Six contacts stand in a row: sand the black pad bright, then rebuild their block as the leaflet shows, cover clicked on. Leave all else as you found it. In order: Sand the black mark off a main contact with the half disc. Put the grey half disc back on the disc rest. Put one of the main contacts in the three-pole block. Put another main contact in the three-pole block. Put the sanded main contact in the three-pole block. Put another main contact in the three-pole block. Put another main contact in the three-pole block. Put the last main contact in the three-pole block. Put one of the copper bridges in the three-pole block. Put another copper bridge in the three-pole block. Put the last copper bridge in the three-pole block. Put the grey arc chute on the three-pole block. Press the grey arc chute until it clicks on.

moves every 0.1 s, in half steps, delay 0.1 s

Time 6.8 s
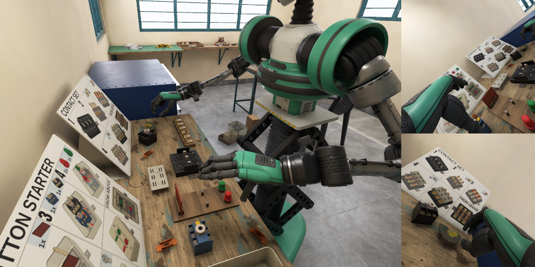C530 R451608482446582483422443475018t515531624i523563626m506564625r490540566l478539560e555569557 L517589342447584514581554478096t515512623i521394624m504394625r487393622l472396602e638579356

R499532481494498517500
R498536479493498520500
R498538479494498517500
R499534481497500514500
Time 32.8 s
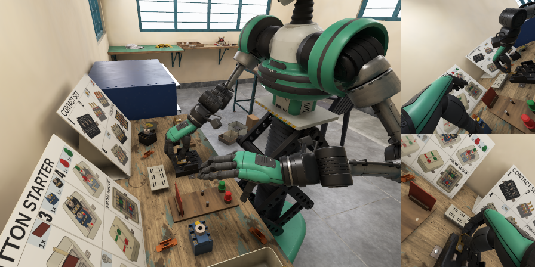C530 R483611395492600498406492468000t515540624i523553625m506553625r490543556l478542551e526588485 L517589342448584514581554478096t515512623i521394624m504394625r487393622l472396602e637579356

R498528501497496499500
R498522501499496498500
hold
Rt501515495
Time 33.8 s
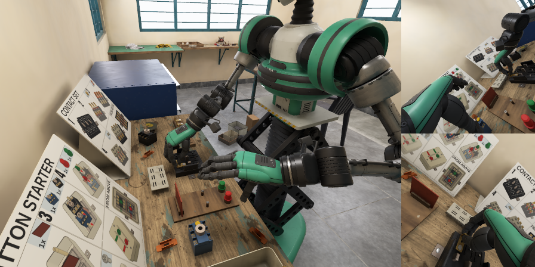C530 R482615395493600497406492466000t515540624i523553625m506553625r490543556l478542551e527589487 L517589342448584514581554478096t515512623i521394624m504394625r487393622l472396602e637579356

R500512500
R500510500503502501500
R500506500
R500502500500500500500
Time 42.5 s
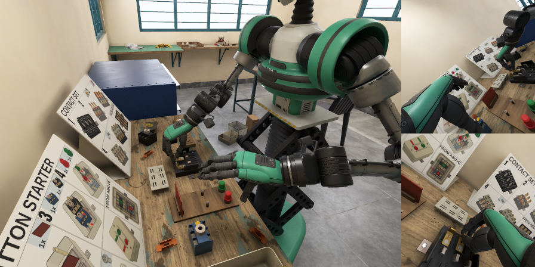C530 R479614403494600499404494473000t515539624i525552626m506553626r490543556l478542551e526589492 L517589342448584514581554478096t515512623i521394624m504394625r487393622l472396602e637579356

R498510501
R498510501
R500510500
R502506499
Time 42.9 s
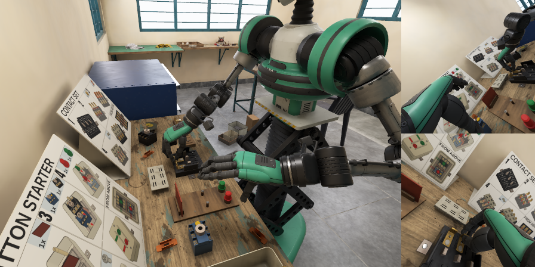C530 R479616403494600499404494473000t515539624i525552625m506553626r490543556l478542551e525589492 L517589342448584514581554478096t515512623i521394624m504394625r487393622l472396602e637579356

hold
hold
hold
Rt501508497i499496499m500496498
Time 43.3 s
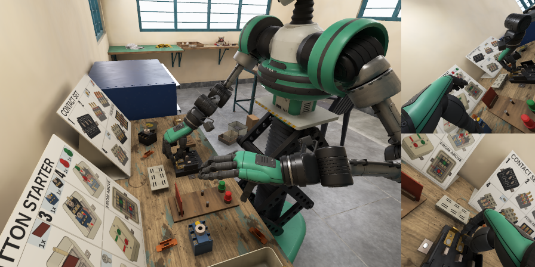C530 R479617403493600499404493473000t514539624i524551625m506553626r490543556l478542551e525589492 L517589342448584514581554478096t515512623i521394624m504394625r487393622l472396602e637579356

R500498500t500501500i500499500m500500501
Rt500499500i500500499m500501500
R498498501t500499500i499501499m500502500
Rt500499499i499502499m500502499
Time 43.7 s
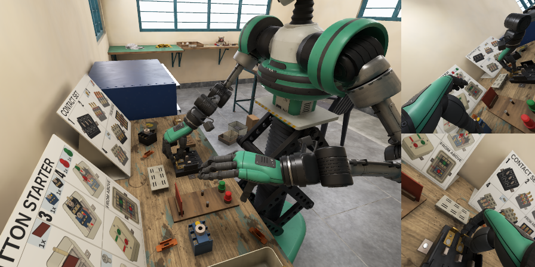C530 R479616403494600499404494473001t514537625i525552625m506554626r490543556l478542551e525589492 L517589342448584514581554478096t515512623i521394624m504394625r487393622l472396602e637579356

Rt500498500i500503500m500503500
Rt501493500i500509500m500507500r500498504l501498502
Rl501498503
Rt501496500r500498507l501498506
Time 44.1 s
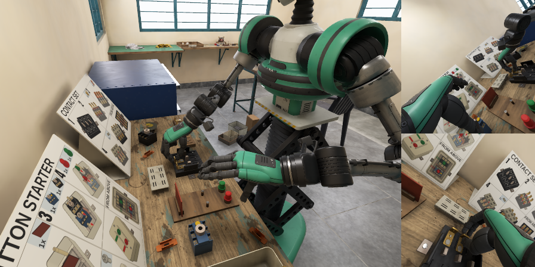C530 R479616403494600499404494473010t515533624i524558625m506559626r490542558l478541552e525589492 L517589342448584514581554478096t515512623i521394624m504394625r487393622l472396602e637579356

R501496502t501500500
R502478510496500506500t500501500
R503462525492500512500r500500502l500500502
R505466565481500523500r500500502l500500502
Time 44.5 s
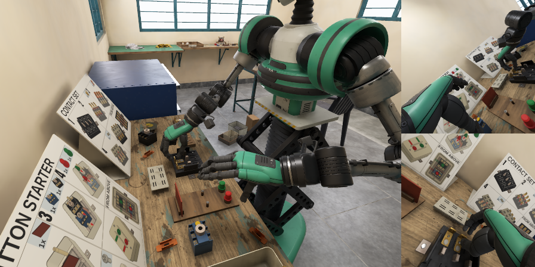C530 R479613404491600497404490473015t515531624i524562625m506562626r490541563l479539557e525589493 L517589342448584514581554478096t515512623i521394624m504394625r487393622l472396602e637579356

R504480606473498530500
R502488628476496525500r500500502e540482674
R497490633483496516500l500500501e532454666
R496492631496496500500e519434645
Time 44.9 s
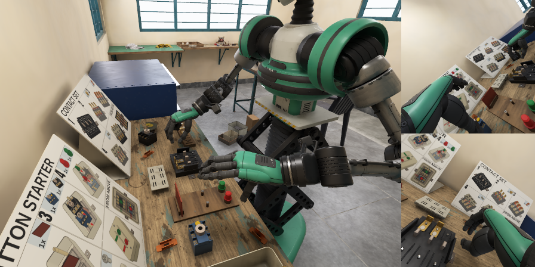C530 R479609426474595481408469475015t515531624i524562625m506562626r490541566l479539559e531589519 L517589342448584514581554478096t515512623i521394624m504394625r487393622l472396602e637579356

R501498625508496488500e509420624
R505502614520496479500
R508510605525498477500
R507518577522500478500
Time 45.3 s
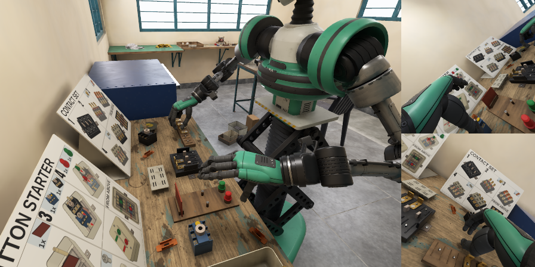C530 R479608451482598487407479470015t515531624i524562625m506562626r490541566l479539560e533573546 L517589342448584514581554478096t515512623i521394624m504394625r487393622l472396602e637579356

R504522548517500484500
R500516522510500492500
hold
hold
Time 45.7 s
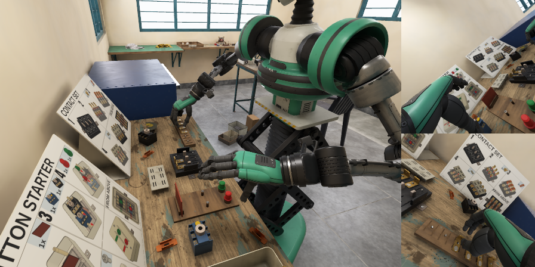C530 R480612460491600497405491469015t515531624i524562625m506562626r490541566l479539560e533565552 L517589342448584514581554478096t515512623i521394624m504394625r487393622l472396602e637579356

hold
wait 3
R498508501502500499500
R498518501
R498522501501500497500
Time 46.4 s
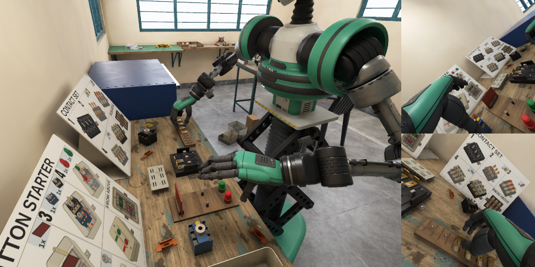C530 R480613460491600497405491469015t515531624i524562625m506562626r490541566l479539560e533566552 L517589342448584514581554478096t515512623i521394624m504394625r487393622l472396602e637579356

R500522500t500503500i499499500m500496499
R500516500t500505500i499496500m500494499
R500510500
R500504500t500505500i500496500m500496500
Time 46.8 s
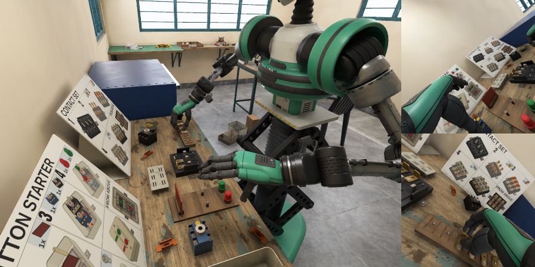C530 R480617461493600498405492469011t515534624i524561625m506558625r490541566l479539560e534567551 L517589342448584514581554478096t515512623i521394624m504394625r487393622l472396602e637579356

R500504500t500504500i500496500m500496500
Rt500504500i500496500m500496500
Rt500505500i500496500m501500500
Rt500505500i500496501m500501500
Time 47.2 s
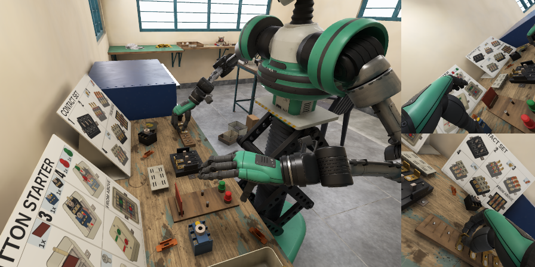C530 R480618460493600498405492469002t515538625i523556625m506554626r490541566l479539560e534567551 L518589342448584514581554478096t515512623i521394624m504394625r487393622l472396602e637579356

Rt500503499i500499500m500498499
Rt501509496i499496497m499493497r500500498l500500498
Rt502515494i498493496m499490496r500500497l501500497
Rt502517493i498492496
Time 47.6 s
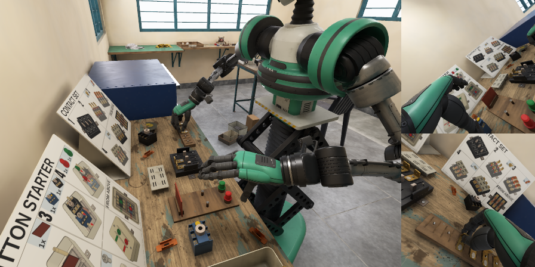C530 R480618461493600498405492469000t515540625i524555626m506554625r490541566l478539559e534567551 L518589342448584514581554478096t515512623i521394624m504394625r487393622l472396602e637579356

Rr500500497l501501497
Rm500492496r499500497
Rl500500498
Rr500500497l500500498
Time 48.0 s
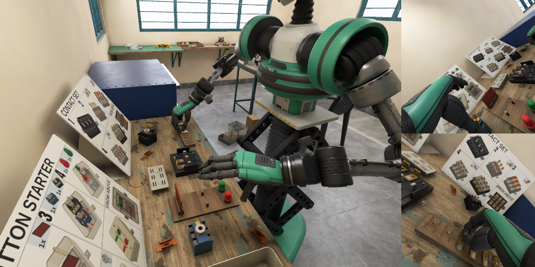C530 R480618461493600498405492469000t515541624i523554625m506553625r490541561l479540555e534567551 L517589342448584514581554478096t515512623i521394624m504394625r487393622l472396602e637579356

R500496500
R500474500r500501497l500501498
R499454492497500503500
R497454454488500513500
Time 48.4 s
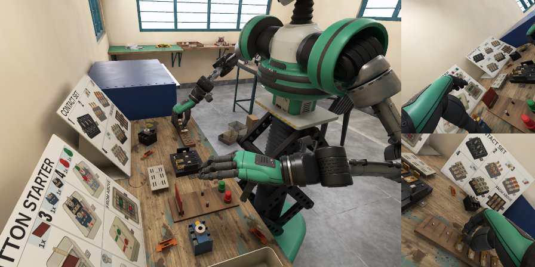C530 R480615461492600498405492469000t515541624i523554625m507553625r490541558l479540553e534567551 L517589342448584514581554478096t515512623i521394624m504394625r487393622l472396602e637579356

R494468414481500523500r500501498l500501498
R494478388481498523500e490574420
R493484380487498516500e479570400
R493486376498498501500e465562374
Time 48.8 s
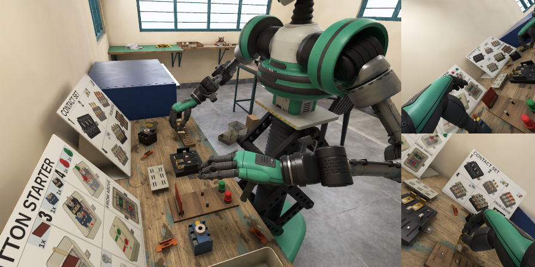C530 R478608442479597486408476470000t515541624i523554625m507553625r490542556l478542551e532576542 L518589342448584514581554478096t515512623i521394624m504394625r487393622l472396602e637579356

R493492376511498489500e453546351
R494502382520498481500e452524347
R495516396522498480500e462506362
R497528434514500486500e484500416
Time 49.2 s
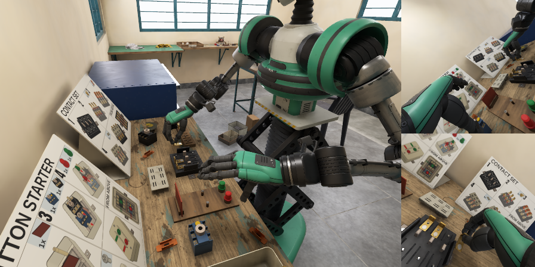C530 R477608417488599495406487468000t515541624i523554625m507553625r490542556l478542551e524586512 L517589342448584514581554478096t515512623i521394624m504394625r487393622l472396602e637579356

R500536474506500493500
R499526498
hold
hold
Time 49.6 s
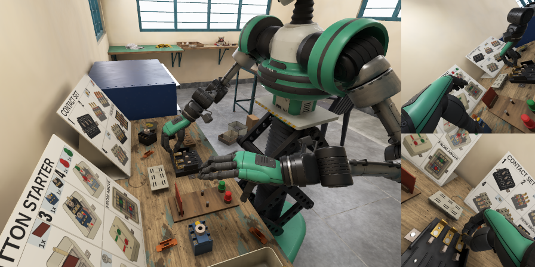C530 R477614411493600500406493467000t515541624i523554625m507553625r490542556l478542551e522586501 L517589342448584514581554478096t515512623i521394624m504394625r487393622l472396602e637579356

hold
hold
hold
hold
R500502500503498501500
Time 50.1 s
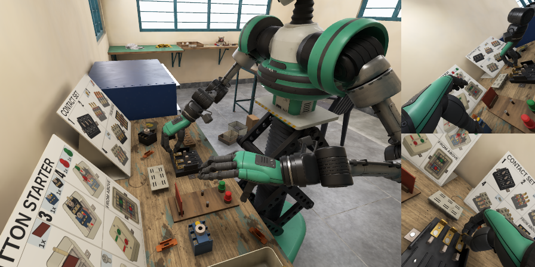C530 R477614411493600500406493467000t515541624i523554625m507553625r490542556l478542551e522587501 L517589342448584514581554478096t515512623i521394624m504394625r487393622l472396602e637579356

R500506500506496500500
R500508500
R498508501
R500510500
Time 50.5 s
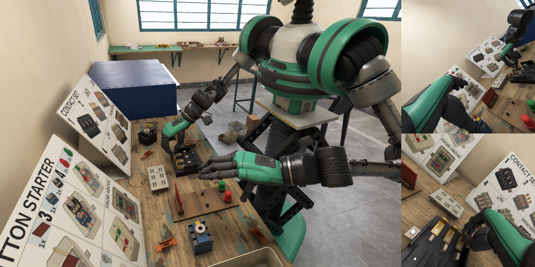C530 R477615411493600502406494465000t515541624i523554625m507553625r490542556l478542551e522586501 L517589342448584514581554478096t515512623i521394624m504394625r487393622l472396602e637579356

R500510500
hold
hold
Rt501512496i499495498m499494497r500501500
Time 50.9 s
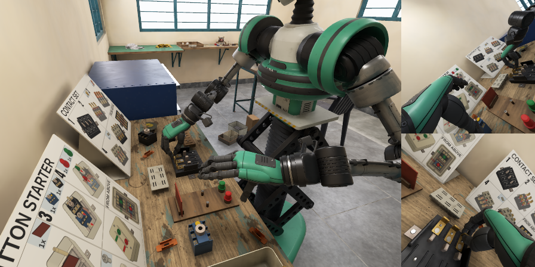C530 R477617411493600502406494465000t515541624i523554625m507553625r490542556l478542551e522587501 L518589342448584514581554478096t515512623i521394624m504394625r487393622l472396602e637579356

R500500500t500504499i500498499m500498499
R500498500t500499500i500501500m500501500r500499500
Rt500499500i500501500m500501500r500499500
Rt500498500i500502500m500502500
Rt500497500i500502500m500502500
Rt500493500i500506500m500507500r500500501l500499501
